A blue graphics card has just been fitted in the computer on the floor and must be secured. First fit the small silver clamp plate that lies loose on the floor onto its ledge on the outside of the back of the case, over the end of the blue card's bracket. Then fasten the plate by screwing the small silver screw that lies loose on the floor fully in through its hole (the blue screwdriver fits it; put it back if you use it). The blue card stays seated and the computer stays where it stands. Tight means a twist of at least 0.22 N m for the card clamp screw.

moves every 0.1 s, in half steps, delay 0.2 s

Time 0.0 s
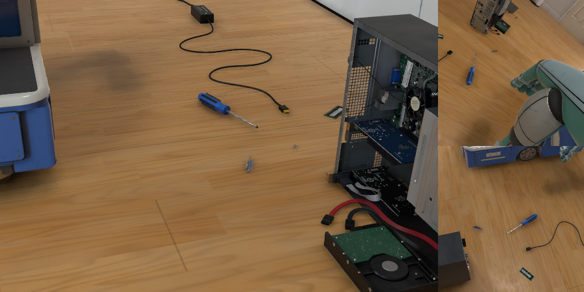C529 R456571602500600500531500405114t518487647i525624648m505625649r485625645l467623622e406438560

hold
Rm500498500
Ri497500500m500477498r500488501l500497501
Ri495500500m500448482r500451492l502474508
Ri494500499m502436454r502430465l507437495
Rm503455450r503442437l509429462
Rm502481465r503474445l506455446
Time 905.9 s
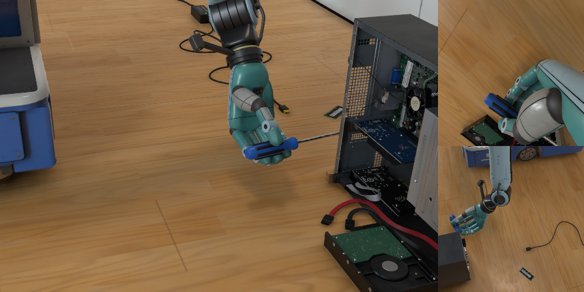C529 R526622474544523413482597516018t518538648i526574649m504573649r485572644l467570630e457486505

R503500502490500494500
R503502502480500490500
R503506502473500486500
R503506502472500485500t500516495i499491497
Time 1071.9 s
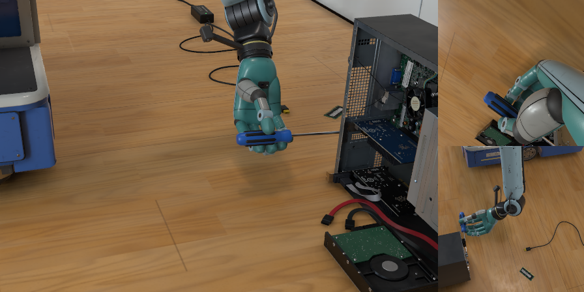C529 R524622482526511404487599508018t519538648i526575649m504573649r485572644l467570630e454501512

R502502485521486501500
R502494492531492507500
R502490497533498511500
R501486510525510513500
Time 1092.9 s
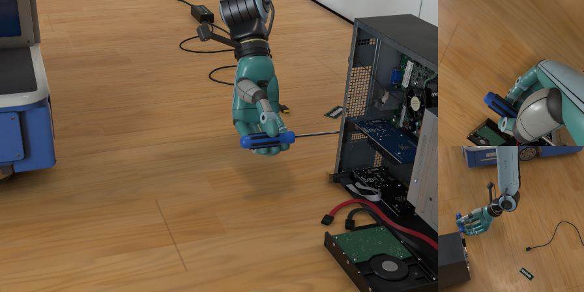C529 R525621480533524409484597520018t519538648i525575649m504573649r485572645l467570630e460487509

R500512507472506488500
R501506503467500489500
R501494494472492499500
R502482485482486510500
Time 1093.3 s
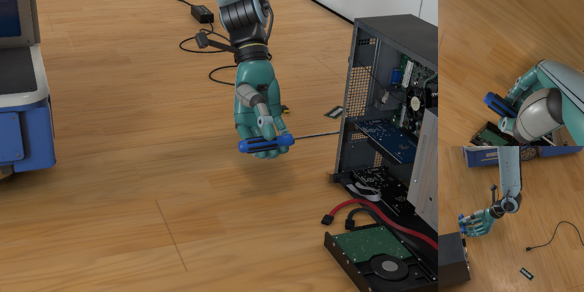C529 R524624481528515405493599514018t519538648i525575650m504573649r485572645l467570630e455498511

R503478483499486516500
R503480488516490517500e529430487
R501486494529496513500e535416482
R501488498533502511500
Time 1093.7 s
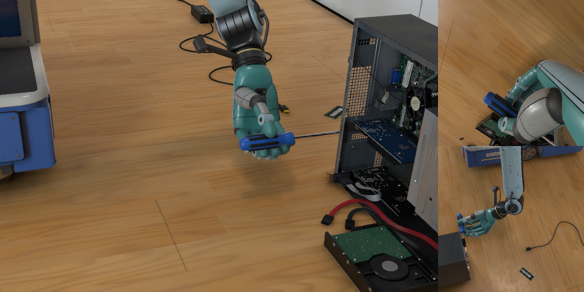C529 R525622480534508406488599505018t519538648i525575650m504573649r485572645l467570630e456496511

R499492509526510507500
R498496518514516504500
R500500519497516498500
R501504514483510494500
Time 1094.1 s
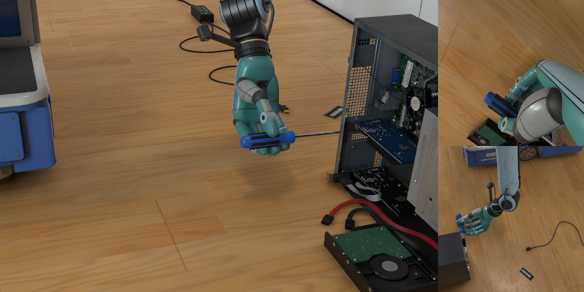C529 R525621480532524408483597519018t519538648i525575649m504574649r485572645l467570630e460487509

R500506507470504491500
R501508503467500489500
R501510498474494489500
R500512493486492489500
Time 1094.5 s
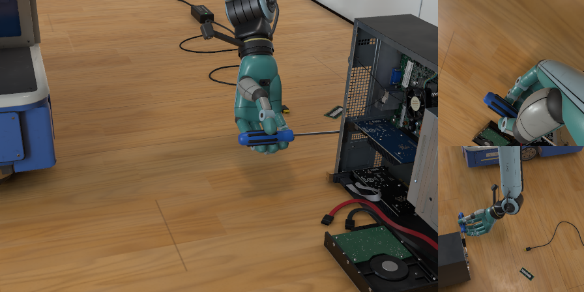C529 R524621481527515405486598512018t519538648i525575650m504573649r485572645l467570630e456497512

R500508493495492490500
R500506496499494494500
R501502498
hold
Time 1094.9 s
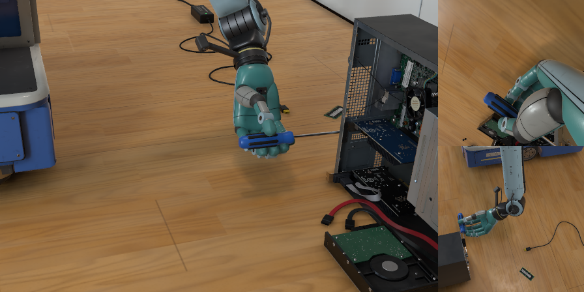C529 R524622481530506405491600503018t519538648i525575650m504573649r485572645l467570630e453502512

hold
hold
R503498499
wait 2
R504496500515500502500
R504492500530500509500
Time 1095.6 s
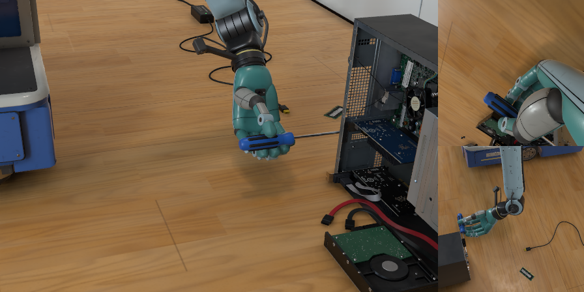C529 R524622480532505405492600503018t519538648i525575650m504573649r485572645l467570630e453502512

R503488499542500512500
R504486498547500515500
R504486498550502514500
R505486496552502515500
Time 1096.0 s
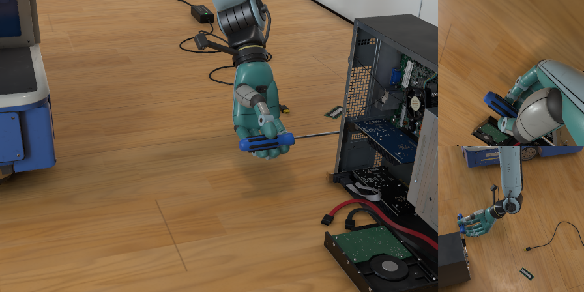C529 R525623480532519407487598516018t519539648i525575650m504573649r485572645l467570630e458489509

R503486495552502515500
R504486493552502515500
R504488493552502515500
R504488493552502515500
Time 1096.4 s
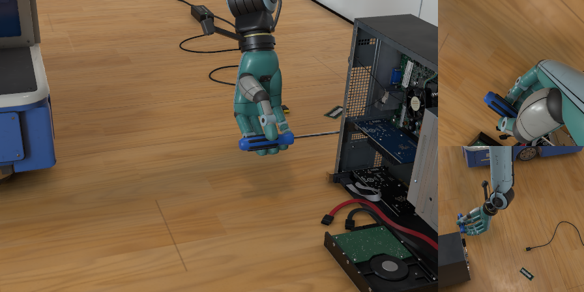C529 R524622480529545416479589541018t519539648i525575650m504573649r485572645l467570630e466474503

R505488491552502515500
R504488490550502514500
R505490489550502514500
R505492489550502514500
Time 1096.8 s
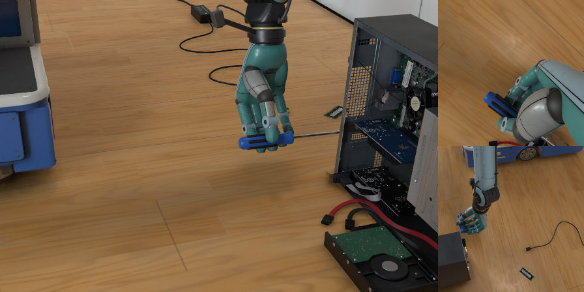C529 R524622480524568430473573562018t519538648i525575650m504573649r485572645l467570630e474464493

R506494487552502515500
R505494489553502514500
R506496490553500514500
R505498491554500512500
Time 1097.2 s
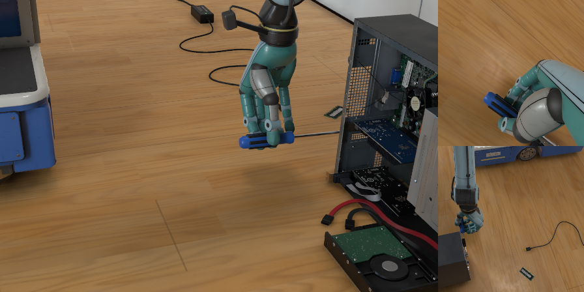C529 R525621480517585450468553578018t518538648i525575649m504573649r485572645l467570630e477461482

R505500491554500512500
R506500490555500510500
R505502489553500509500
R505502489553500509500
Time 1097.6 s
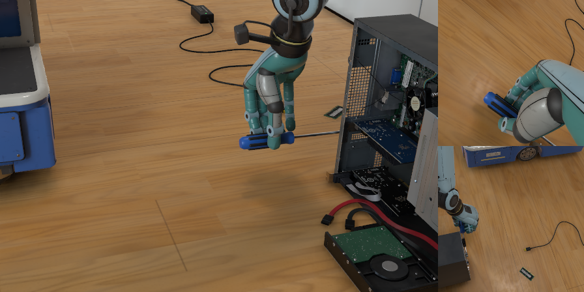C529 R525621479510596474465528589018t518538648i525575649m504573649r485572645l467570630e476467470

R505502491552500511500
R505502491552500511500
R505502491546500509500
R505502491541502509500e447624465
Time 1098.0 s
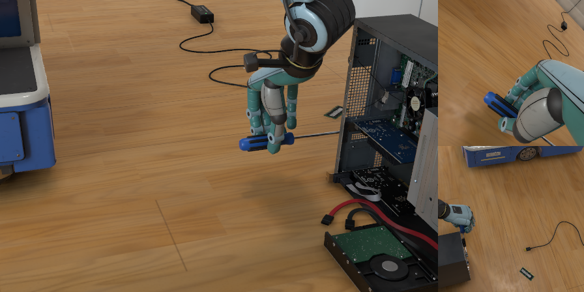C529 R525622479504600501463501593018t519538648i525575650m504573649r485572645l467570630e472480460

R504500493535502508500e440628475
R503498495526502507500e448604485
hold
hold
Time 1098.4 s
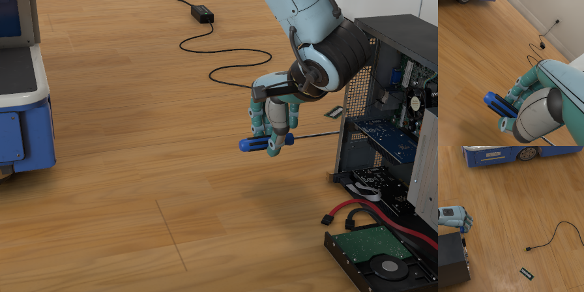C529 R525622479499598522464479591018t519538648i525575649m504573649r485572645l467570630e464498455

R503498499503500499500t498520493m501494498r500496498
hold
hold
R503496499496500500500
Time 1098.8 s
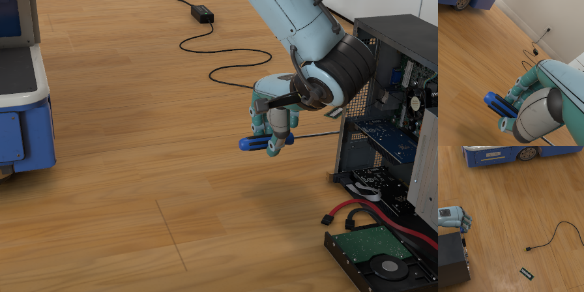C529 R525622479498596526465475590018t519538648i525575649m505573649r485571645l467570630e462502455

R501494498488500500500r500497499
R498492499483500501500
R497490498480500502500
R494492499483500501500
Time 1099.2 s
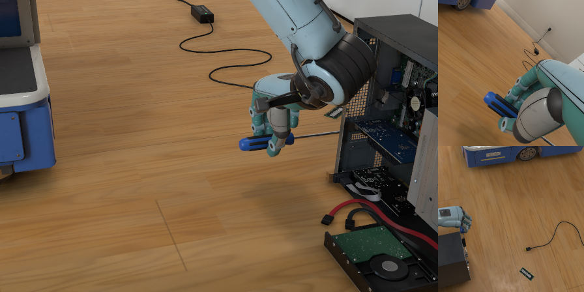C529 R525622479498597523464477591018t519538648i525575649m505574650r484572645l467570630e465497456

R489494498487500499500
R490496501489500498500
R493498503488500497500
R496498507478500494500
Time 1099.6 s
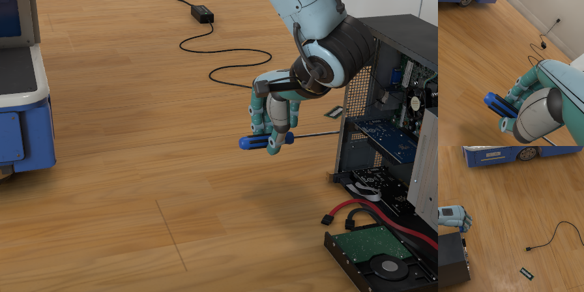C529 R524621478498599515464485592018t518538648i525574649m505574650r484572645l467570630e468488457

R495500509466500491500
R495498509458500488500
R495498511455500486500
R495498511453500485500
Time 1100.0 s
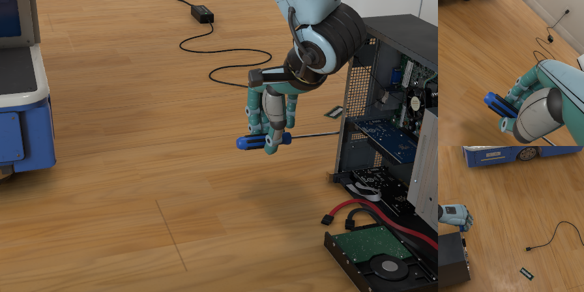C529 R524621478501600503464498593018t518538648i525574649m505574650r484572645l467570630e472478461

R495498511451498484500
R495498511451498484500
R495498511450498486500
R497500512450500486500
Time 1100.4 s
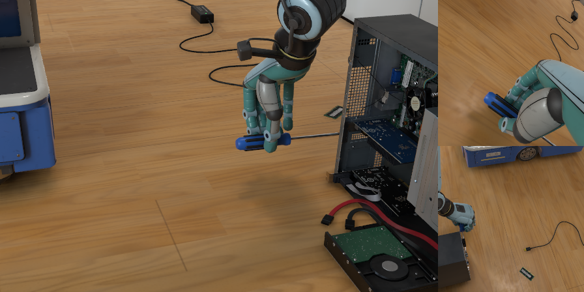C529 R523622479509597478465524591018t518538648i525575649m505574650r484572645l467570630e474466470

R498502511450500486500
R498504511451500484500
R498504511451500484500
R497504512451500484500
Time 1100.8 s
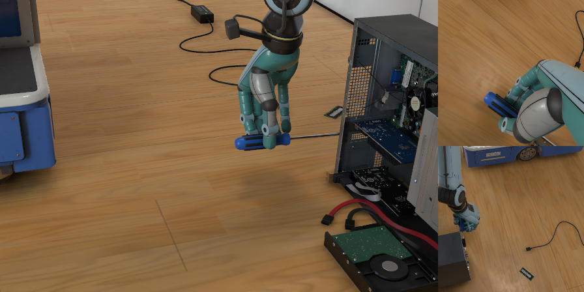C529 R523621479516587453468549581018t518538648i525574649m505574650r484572645l467570630e475461482

R499506513451500484500
R498508511451500484500
R499508509451498484500
R500508507451498484500
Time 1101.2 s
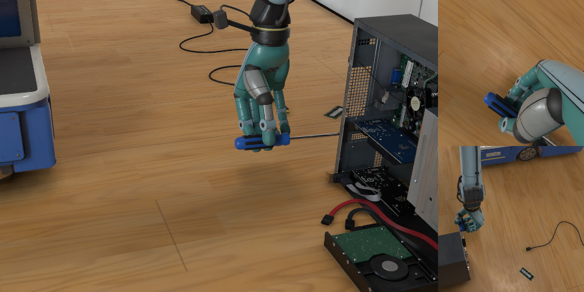C529 R522622479522571433472570566018t518538648i525575649m505574650r484572645l467570630e472464493

R500508507449498483500
R501508506449500483500
R500508504448500482500
R502508504449500483500t500520494
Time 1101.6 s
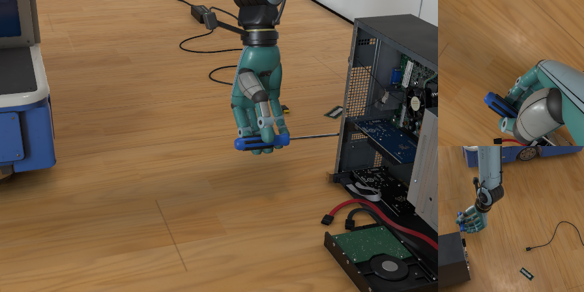C529 R523622480527551418478586546018t518538648i525575649m505574650r484572645l467570630e466474503

R502508504449500483500
R502508504449498483500
R501508503451498484500e437626527
R499506502463498487500e448600515
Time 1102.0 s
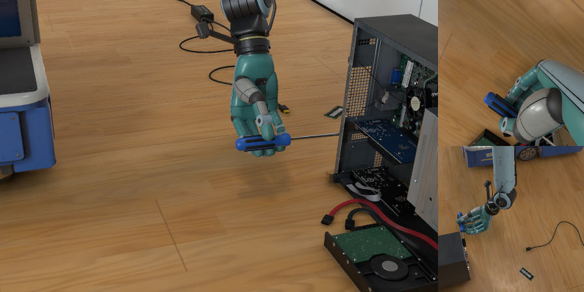C529 R523622480530526408486596523018t518538648i525575649m505574650r484572645l467570630e458489509

Re465564507
R498500499489500495500
hold
hold
